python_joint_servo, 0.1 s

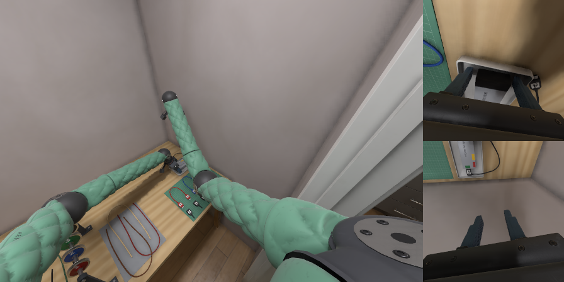R joints 50 -10 -3 73 -17 -104 50, 1010 -121 1163, 34 -17 -92, 71 69 13, 42. L joints 61 16 -85 62 71 -55 -14, 914 -37 820, 16 -29 -94, 87 49 0, 78. Torso joints 878. Base. Camera 137 -30 1652, 74 -28 -61, -35 -94 0
right.servo_j([0.872, -0.176, -0.060, 1.274, -0.303, -1.818, 0.866])
right.gripper.move(0.042)
left.servo_j([1.057, 0.275, -1.482, 1.081, 1.233, -0.967, -0.249])
left.gripper.move(0.078)
torso.move(0.878)
base.move(0.000, 0.000, 0.000)

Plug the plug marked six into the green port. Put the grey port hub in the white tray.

left.servo_j([1.059, 0.278, -1.481, 1.085, 1.233, -0.970, -0.248])
